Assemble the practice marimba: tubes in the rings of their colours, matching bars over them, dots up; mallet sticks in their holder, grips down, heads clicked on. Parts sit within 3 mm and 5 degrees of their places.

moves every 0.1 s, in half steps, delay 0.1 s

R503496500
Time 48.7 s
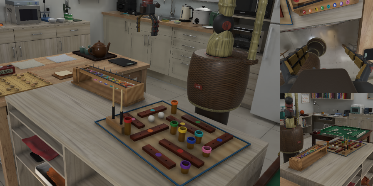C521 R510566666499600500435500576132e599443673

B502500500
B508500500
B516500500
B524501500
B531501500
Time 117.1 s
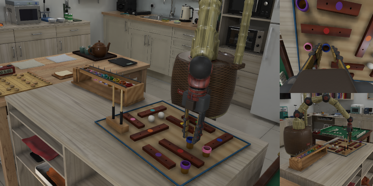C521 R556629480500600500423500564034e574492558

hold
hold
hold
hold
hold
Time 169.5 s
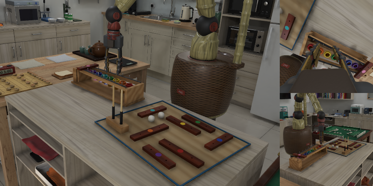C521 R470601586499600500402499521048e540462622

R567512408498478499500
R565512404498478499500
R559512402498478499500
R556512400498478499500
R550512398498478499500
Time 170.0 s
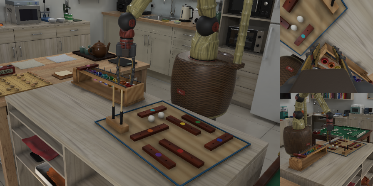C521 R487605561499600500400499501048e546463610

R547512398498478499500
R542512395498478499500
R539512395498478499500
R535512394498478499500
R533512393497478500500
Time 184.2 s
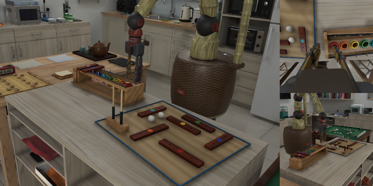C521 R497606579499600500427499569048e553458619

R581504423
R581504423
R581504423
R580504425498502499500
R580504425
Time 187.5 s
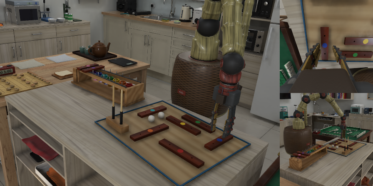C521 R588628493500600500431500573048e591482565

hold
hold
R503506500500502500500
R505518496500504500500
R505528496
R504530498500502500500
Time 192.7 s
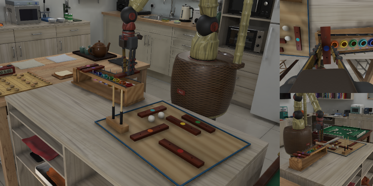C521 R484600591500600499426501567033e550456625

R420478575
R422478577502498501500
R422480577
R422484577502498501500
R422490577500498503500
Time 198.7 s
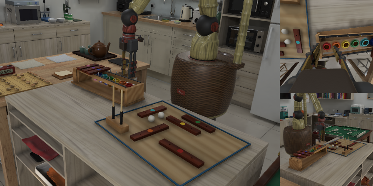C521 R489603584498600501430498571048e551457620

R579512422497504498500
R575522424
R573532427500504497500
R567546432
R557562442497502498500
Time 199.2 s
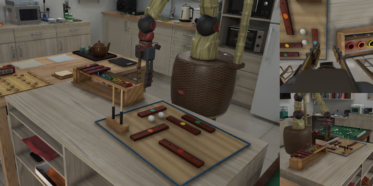C521 R510608563499600501432498573048e558458610

R542570459
R525566479
R511554491
R504538498
R500522500
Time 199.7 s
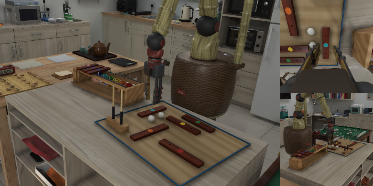C521 R520625553500600501433499574048e556468598

hold
hold
R500496503500502500500
hold
hold
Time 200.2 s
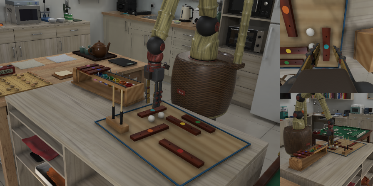C521 R520628553500600500433500574048e554470596

hold
hold
R499496504
R498498506
R498498506
hold
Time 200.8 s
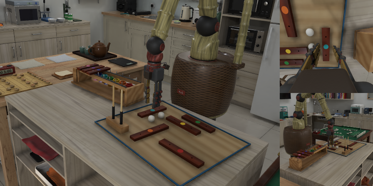C521 R519628553500600500434500575048e554470596

hold
R504506505
R506518509499502502500
R506528509
R504532505500502500500
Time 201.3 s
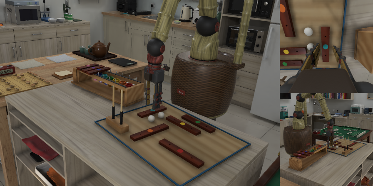C521 R520631554500600500434500575048e554471596

R502528504
R502520504
R500508503
hold
hold
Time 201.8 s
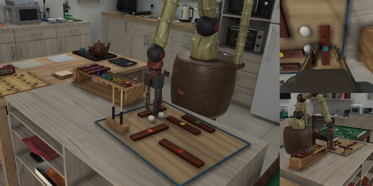C521 R520637555500600500435500576048e551475593

R500496503497500500460
R500496503498500499460
R500496503500500500460
hold
R502498501500500500460
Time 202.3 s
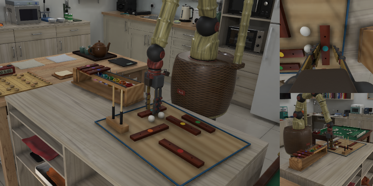C521 R520637555500600500435500576044e551475593

R500496503500500500460
hold
hold
hold
hold
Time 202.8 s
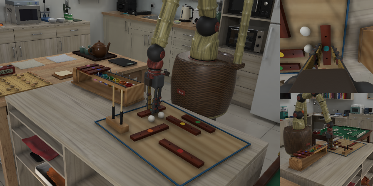C521 R520637555500600500435500576033e551475593

R499494502
R499482502
R499464504
R497440508
R489420515
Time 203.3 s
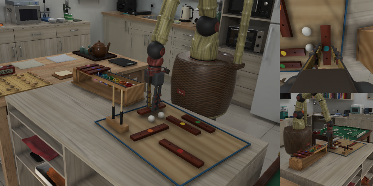C521 R520632555500600500435500576033e553473595

R477408525500498500500
R463408540
R449420552501496498500
R440434562
R432448569502496501500
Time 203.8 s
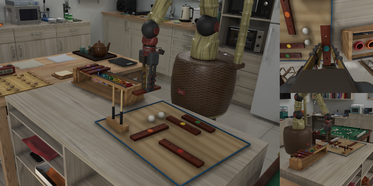C521 R511610564500600499433501574033e558460609

R427456573502496501500
R427468576502494501500
R425474579502494501500
R424480581502496501500
R424484581502496501500
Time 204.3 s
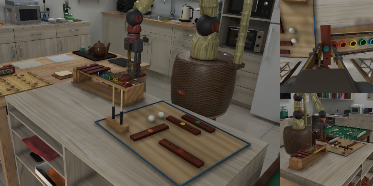C521 R492601583500600499430501571033e554456620

R425484579502494501500
R425484579502494501500
R422486579502496501500
R425490579502496501500
R425490579500494503500
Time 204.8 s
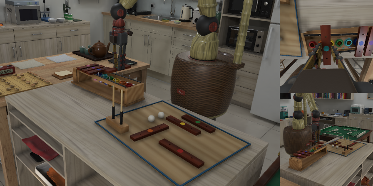C521 R471598603500600499427501568033e545458629

R426494577500494503500
R434502570502496501500
R442510559503496502500
R459520542
R480526525
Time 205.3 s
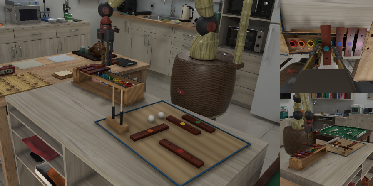C521 R453599621499600499423500564033e534462636

R495524511
R500516503
R503506500
R503500500
hold
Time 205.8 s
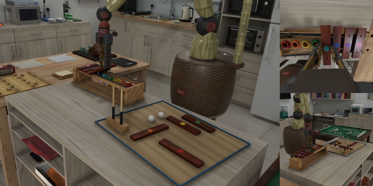C521 R451604623499600500423499564033e530466637

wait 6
R504496498
R505496496
hold
hold
hold
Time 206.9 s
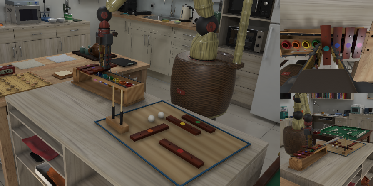C521 R451604623499600500423499564033e530466636

R504502498500502500500
R507508498500504500500
R506512499
R503514500
R503518500
R503522500
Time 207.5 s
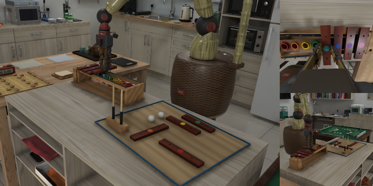C521 R452607622499600500425499566033e529467636

R503518500
R503512500
hold
hold
R503498500500500500510
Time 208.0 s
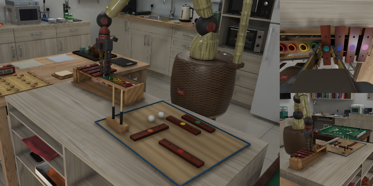C521 R452612622499600500425499566033e526470636

R503498500500500500505
hold
hold
hold
hold
R503494500
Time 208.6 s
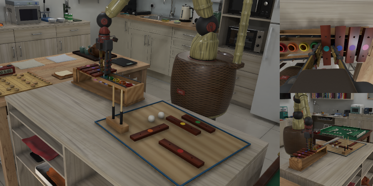C521 R452612622499600500425499566038e526470636

R503482500
R506468499
R518452489500494500500
R536444474500488500510
R560452455500482500500
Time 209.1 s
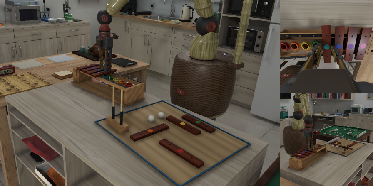C521 R453607621499600500424499564038e530467636

R578472441500474500500
R587490432500470500500
R588498430498470499500
R589506432500470497500
R591510433500470497500
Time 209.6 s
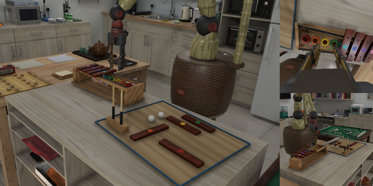C521 R472600606498600500411498546048e544458630

R589512432498470499500
R589514432498468499500
R589516432498468499500
R588514433498470499500
R588514433500470497500
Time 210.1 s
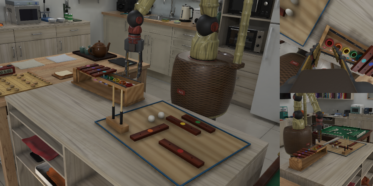C521 R496605588498600500402498519048e555455623

R588514433500470497500
R587514432498470499500
R588514433498470499500
R588514433497470498500
R588516433498470496500
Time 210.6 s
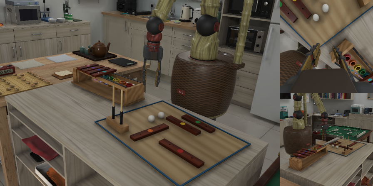C521 R520609570498600501400498491048e564455614

R586516434500470497500
R587514432498470499500
R587514432497470498500
R587516432497470498500
R586518434498470496500
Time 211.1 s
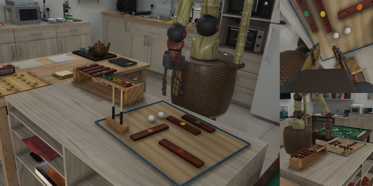C521 R543614552499600501407499464048e572458603

R586522434500470497500
R582526436498470499500
R578528441498472499500
R564532453497478498500
R546534464497484498500
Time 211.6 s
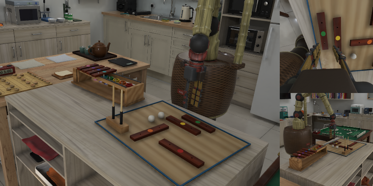C521 R566620535499600501420500440048e581464590

R526532482
R510524493
R502512501498500499500
hold
hold
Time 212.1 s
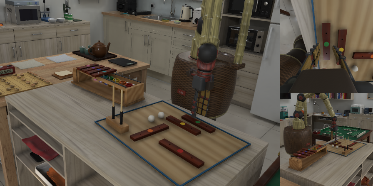C521 R572628530499600500425500434048e583469583

hold
hold
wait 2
R498498503
hold
hold
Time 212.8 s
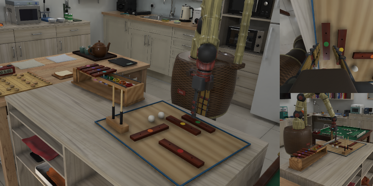C521 R572628530500600500425500434048e583469583

hold
R502504497
R506514492
R505528494501500498500
R503534500
R500530503
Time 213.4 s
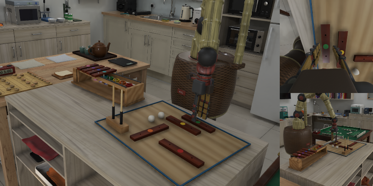C521 R573633528500600501425501434048e583472580

R500518503
hold
R500500503
hold
R500498503500500500460
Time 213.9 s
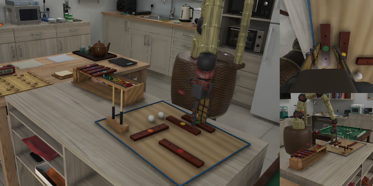C521 R573637528500600500425500434048e582476577

R500496503500500500460
R500496503500500500460
hold
R500496503499500502460
R500496503499500502465
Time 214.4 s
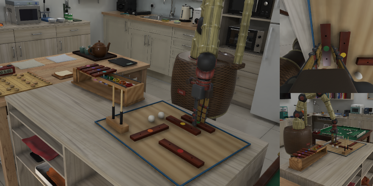C521 R573637528500600500425500434034e582476577

hold
hold
R500494503
R498482503
R496464505
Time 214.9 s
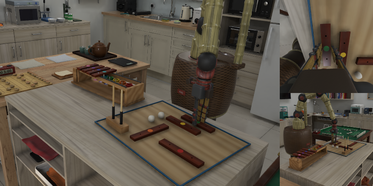C521 R573637528500600500425500434033e582476577

R483444517498506499500
R465432531500514500500
R443432545500522500500
R429440557503526500500
R421452564503528500500
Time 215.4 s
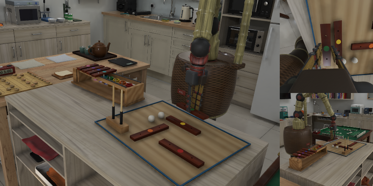C521 R564622535500600499418500443033e580466588

R419460567502530501500
R419466567500530503500
R416468568500530503500
R415470569502532501500
R415472569502532501500
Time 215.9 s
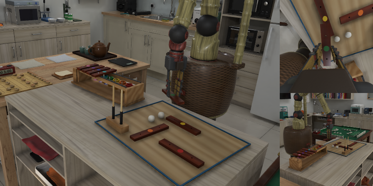C521 R542613552500600499405500468033e572458603

R415472569502532501500
R415472569503530502500
R415472569503530502500
R413472568502532501500
R413472568502532501500
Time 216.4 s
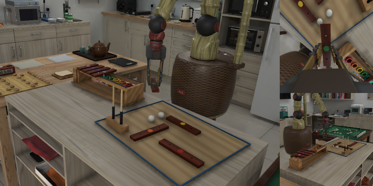C521 R519606570501600500400501496033e565455614

R412472570502532501500
R414474571503532502500
R414474571502530504500
R415472569500530503500
R415474569502532501500
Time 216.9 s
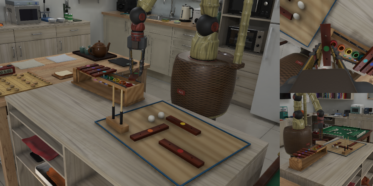C521 R496599587500600499403500524033e558453623

R413476568502532501500
R412480570502532501500
R414486571502532501500
R415492569502532501500
R424506561503528502500
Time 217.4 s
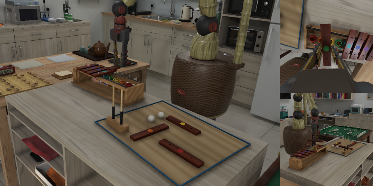C521 R473595605500600499414501552033e548455630

R438522551503524502500
R459534532500516503500
R480538517500508503500
R495530506
R502518501
